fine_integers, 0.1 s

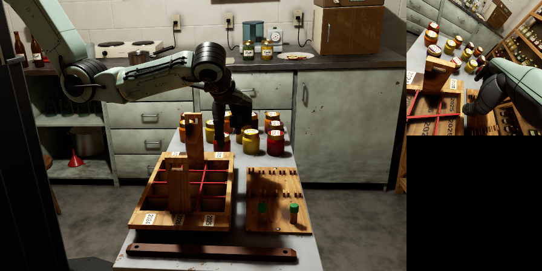R 602 171 133, -1 2 -100, 12 99 2, 51, tips 20 10 149, 20 107 150, 8 52 90, -13 48 80. Base. Camera 952 -715 531, -40 83 -38, 91 42 -5
60231,17109,13340,-1947,-31199,-334,5072,1981,963,14898,1983,10670,15035,757,5219,8971,-1334,4831,7982,0,0,0

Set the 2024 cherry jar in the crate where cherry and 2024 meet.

60219,20525,13229,-4265,-31057,-275,4217,1981,1263,14898,1983,9670,15035,759,5242,9050,-1336,4812,7922,0,0,-1
